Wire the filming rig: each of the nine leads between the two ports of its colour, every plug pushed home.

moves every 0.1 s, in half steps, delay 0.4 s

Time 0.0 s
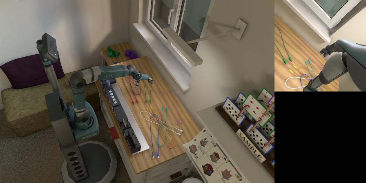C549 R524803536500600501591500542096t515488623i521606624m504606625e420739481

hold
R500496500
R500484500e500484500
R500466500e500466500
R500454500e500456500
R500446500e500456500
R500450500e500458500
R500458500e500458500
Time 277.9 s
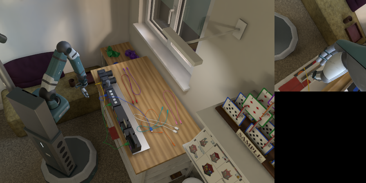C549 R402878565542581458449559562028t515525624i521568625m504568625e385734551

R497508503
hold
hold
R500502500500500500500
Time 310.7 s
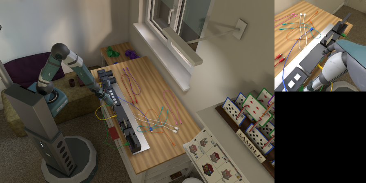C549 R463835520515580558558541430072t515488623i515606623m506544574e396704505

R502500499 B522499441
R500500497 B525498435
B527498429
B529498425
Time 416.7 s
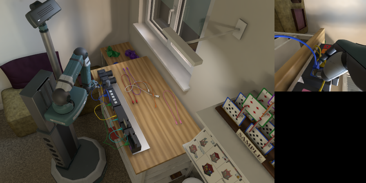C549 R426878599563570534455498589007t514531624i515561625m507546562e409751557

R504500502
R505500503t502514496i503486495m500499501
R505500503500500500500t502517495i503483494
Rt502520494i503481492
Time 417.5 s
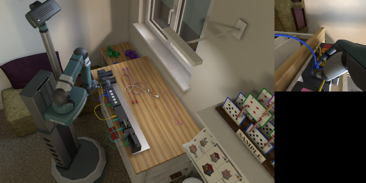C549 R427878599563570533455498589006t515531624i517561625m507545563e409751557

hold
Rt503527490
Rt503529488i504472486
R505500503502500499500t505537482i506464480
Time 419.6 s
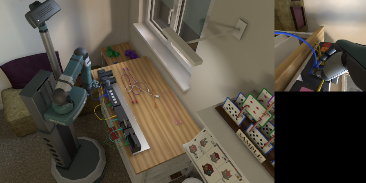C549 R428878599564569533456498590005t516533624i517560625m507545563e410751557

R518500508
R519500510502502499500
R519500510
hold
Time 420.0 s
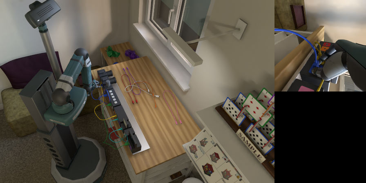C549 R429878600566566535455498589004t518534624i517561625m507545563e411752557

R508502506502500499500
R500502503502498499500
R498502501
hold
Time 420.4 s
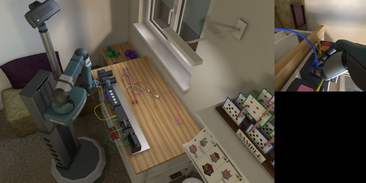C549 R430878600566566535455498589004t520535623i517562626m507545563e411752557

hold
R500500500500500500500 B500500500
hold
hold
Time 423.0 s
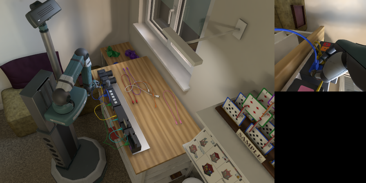C549 R429878600566566536454498589014t517526624i515568626m507543569e410752557

R455478479497490500500
R446462475493488501500m499501502
R450444477490490504500
R464424481486494505500
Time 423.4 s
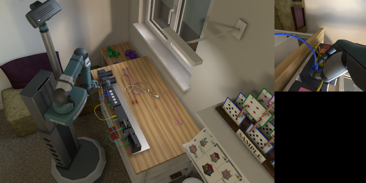C549 R426877599565566537452498588014t516526625i515568626m507542572e409752558

R490414480485502508500
R522416470488514511500
R555428460491526514500
R583446449495536515500
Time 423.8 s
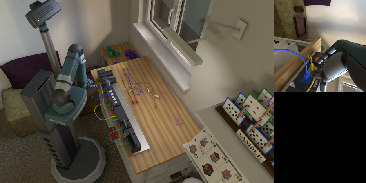C549 R416870594562568538446502584014t516526625i515568626m506543574e403742555

R600462441499544517500
R609472436499548517500
R612476433500548516500
R613478432502548514500
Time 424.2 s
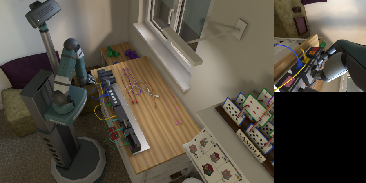C549 R422851586559577524456505590014t516526625i515568626m506543574e402721540

R615478431502548514500
R616478429503550513500
R615478428503548513500
R615478428503548513500
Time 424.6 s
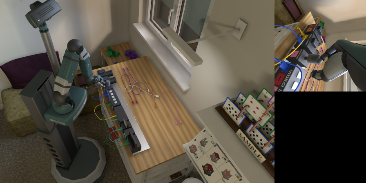C549 R443845572554584505489501599014t516526625i515568626m506543574e412713528

R617478427505548512500
R618478425506548513500
R615478425506546510500
R612478425506542510500
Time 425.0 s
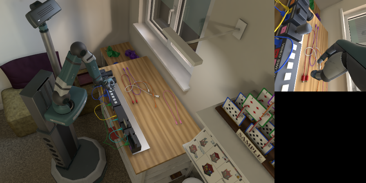C549 R466841557543590489524500597014t516526625i515568626m506543574e420709516

R606480430505538509500
R598480435507534508500
R580484446504528505500
R555488460504518502500
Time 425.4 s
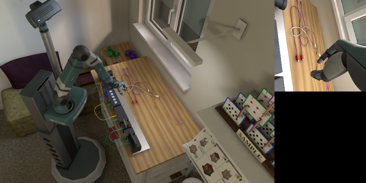C549 R489836542529594481556499583014t516526625i515568626m506543574e426707506

R533492477503510500500
R516496488500504500500
R506500495
hold
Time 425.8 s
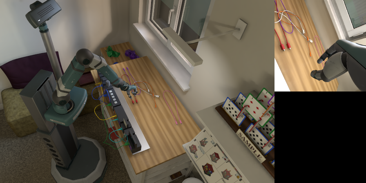C549 R505833532519596480572500569014t516526625i515568626m506543574e431709499

hold
R499500498
hold
Rt500497501i500504501
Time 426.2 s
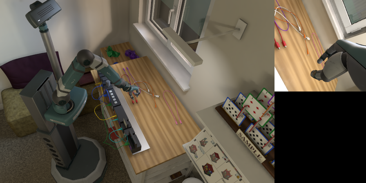C549 R510832529518596480575500566014t516526625i515568626m506543574e433709498

Rt499486502i499516502
Rt499473501i499529500
Rt500467498i500532497
Rt501474496i501523496
hold
Rt500494498
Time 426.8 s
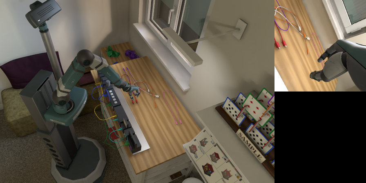C549 R510832528518596480575500566027t515519626i515577628m506544574e433709498

hold
hold
hold
hold
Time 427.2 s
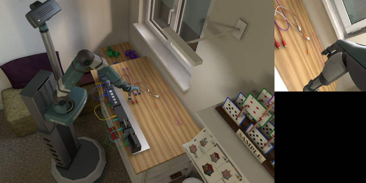C549 R510832528518596480575500566069t515490624i515604624m506544574e433709498

B500500499
B500500494
B500500485
B500500476
R500500497 B500500467
B500500459
B500500451
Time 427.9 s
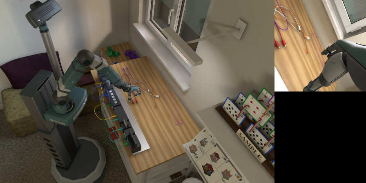C549 R510832528518596480575500566071t515488623i515604624m506544574e433709498

R502500499 B500500444
B500500438
B500500432
B500500427
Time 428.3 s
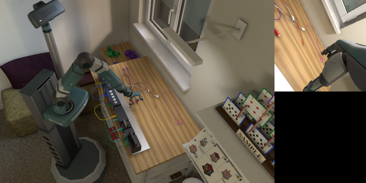C549 R514832512516596478582500557071t515488623i515604624m506544574e434709492

R499500498 B500500423
B500500420
B500500418
B500500418
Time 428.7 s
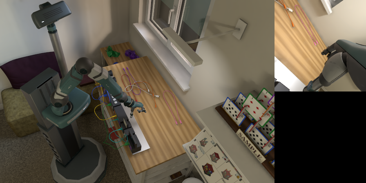C549 R517832484511596475592500540071t515488623i515604624m506544574e434709480

B500500419
B500500420
B500500422
B500500425
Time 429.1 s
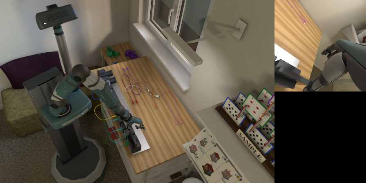C549 R512832449505596473599500516071t515488623i515604624m506544574e432709466

B500500430
B500500435
B500500442
B500500448
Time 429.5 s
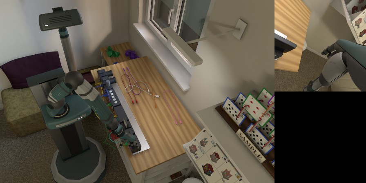C549 R500832417498596473600500493071t515488623i515604624m506544574e426709452

R500498500 B500500456
B500500464
B500500473
R500500500 B500500481
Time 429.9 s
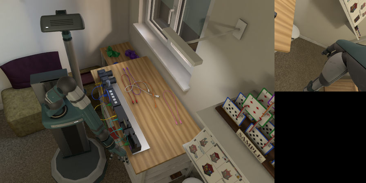C549 R485832394493596474597500474071t515488623i515604624m506544574e418709442

B500500491
R501500502 B496500498
B485500501
B470500501
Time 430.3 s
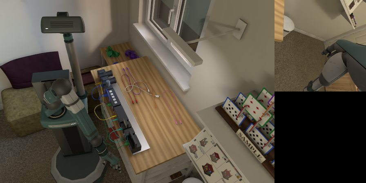C549 R475832383490596475593500464071t515488623i515604624m506544574e413709437

B457500500
B448500500
B442500500
B441500500
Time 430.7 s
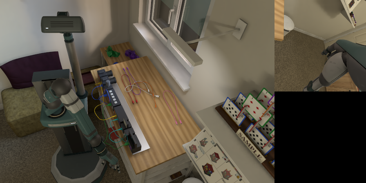C549 R474833386490596475593500463071t515488623i515604624m506544574e412709439

B443500500
B451500500
B461500500
B474500500
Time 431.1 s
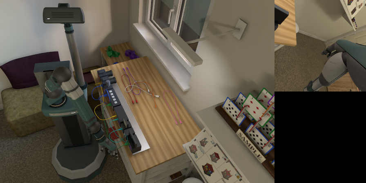C549 R470832409490596475593500463071t515488623i515604624m506544574e408709460

B488500500
B498500503
B501500508
B501500515
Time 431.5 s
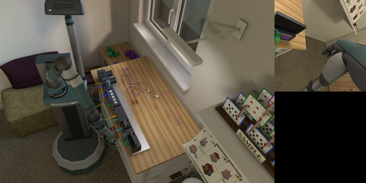C549 R466832429490596475593500463071t515488623i515604624m506544574e404709481

B500500522
R500500503 B500500529
B500500535
R500500500 B500500541
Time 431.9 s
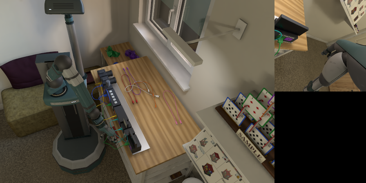C549 R467832431491596475594500465071t515488623i515604624m506544574e404709485

B500500546
R501498502 B500500551
B500500556
B500500561
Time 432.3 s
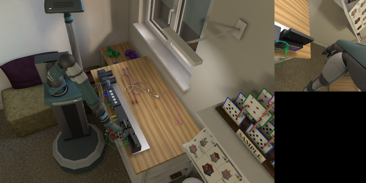C549 R476832441493596474596500474071t515488623i515604624m506544574e408709488

R498500501 B500500566
B500500570
B500500574
R501500502 B500500576
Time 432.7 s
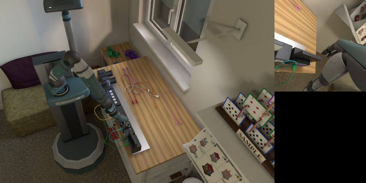C549 R487832457497596473599500487071t515488623i515604624m506544574e414709495

B500500578
B500500581
B500500584
B500500585
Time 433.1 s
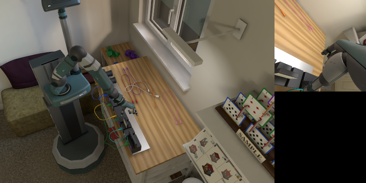C549 R500832485502596473600500508071t515488623i515604624m506544574e420709507

B500500585
B500500586
B500500585
B500500585
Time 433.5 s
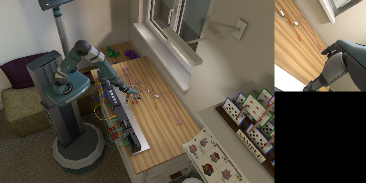C549 R508832524510596475594500535071t515488623i515604624m506544574e425709521

B500500583
B500500582
B500500579
B500500577
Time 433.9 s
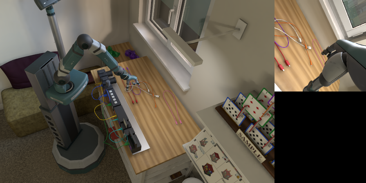C549 R505832561516596478582500558071t515488623i515604624m506544574e425709537

B500500574
B500500570
B500500566
B500500561
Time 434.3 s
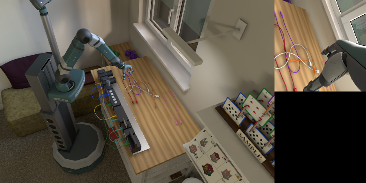C549 R493832595520596483565500576071t515488623i515604624m506544574e422709552

B500500556
B500500551
R499500498 B500500546
B500500540
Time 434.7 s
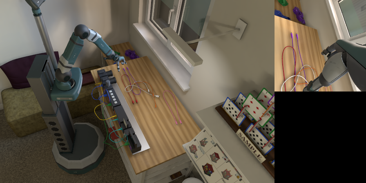C549 R477832620524596487548500588071t515488623i515604624m506544574e416709564

R502500499 B500500534
B500500528
B500500522
B500500515
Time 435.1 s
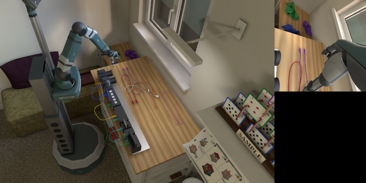C549 R463832636525596491535500594071t515488623i515604624m506544574e410709572

R502498499 B500500508
hold
hold
hold
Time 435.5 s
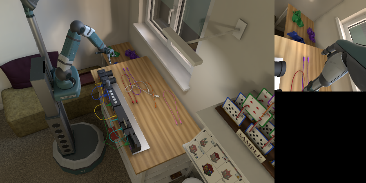C549 R454832644526596493527500596071t515488623i515604624m506544574e407709576

hold
hold
hold
hold
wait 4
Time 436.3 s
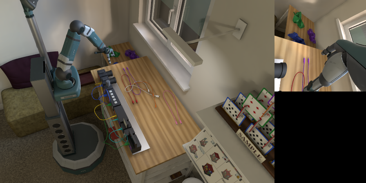C549 R454832644526596493526500596071t515488623i515604624m506544574e406709576

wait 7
R513506491501506502500t500514501i500491501
R530514479503512503500t500516500i500487501
R555524465504522505500t500516496i500487500
R577532451507532508500t500512490i500488492
R590536439507536508500t501512484i500487484
R598536433505536506500t501510487i501489484
R601536430505536506500t501512491i501491489
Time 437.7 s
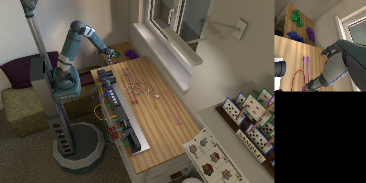C549 R457833642525597493531499595056t515499624i515596626m506544574e408710576

R602536431507536505500t500511496i501491496
R602536431507536505500t500506499
R602536429507534505500
R602534429507534505500t500499500i500496500
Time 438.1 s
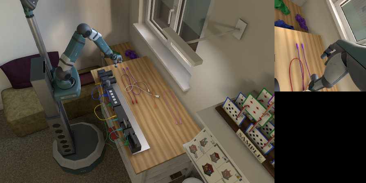C549 R474841631517598492553498584032t516515610i516579611m506544574e419715575

R601534430508532503500
R601534430507532502500t500502500
R600534428507530502500t501504500i500499500
R600534428508530503500t500501499i500498499m500500499
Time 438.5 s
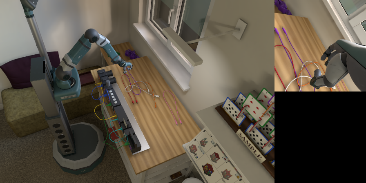C549 R495849617511599493574497567018t516524606i517570607m506544574e432723572

R601536430508530503500t501502500i500499500m501500500
R599538431508528501500i500498500m500500499
R595540432508526501500t500503499i500496499m500500497
R585546439507522502500t499500500i500499500m500500501
